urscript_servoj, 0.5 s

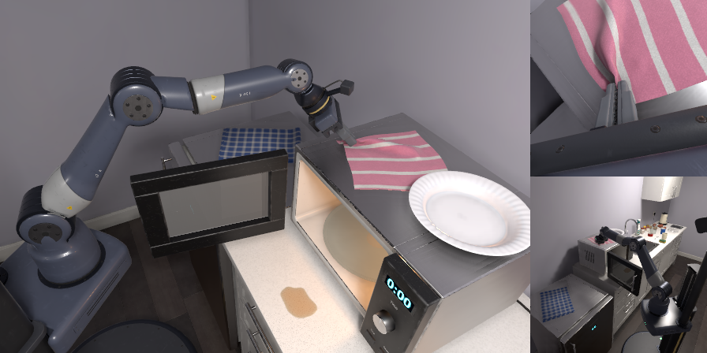R joints 54 48 37 -17 55 26, 449 -620 1217, 18 -65 -74, -97 -26 0, 3. Torso joints 568. Camera -360 -664 1761, 72 24 -65, 32 -95 0
servoj([0.9374, 0.8447, 0.6514, -0.2972, 0.9638, 0.4551])
rq_move(249)
set_torso([0.568])

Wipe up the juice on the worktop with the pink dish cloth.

servoj([0.9406, 0.7772, 0.5862, -0.2703, 1.0976, 0.4071])
rq_move(244)
